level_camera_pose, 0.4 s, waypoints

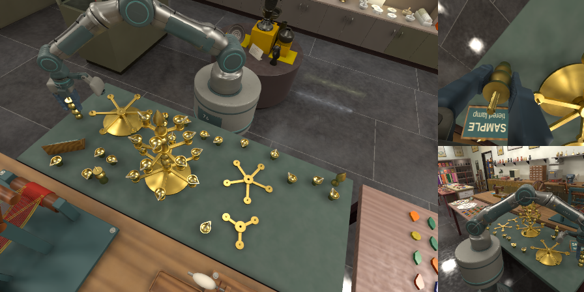R -564 811 764, 1 100 0, 100 -1 7, 35. Base. Camera 878, 7 81 59, 100 -9 0
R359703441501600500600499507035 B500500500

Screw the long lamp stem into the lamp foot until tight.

R369685441500600500588500547025
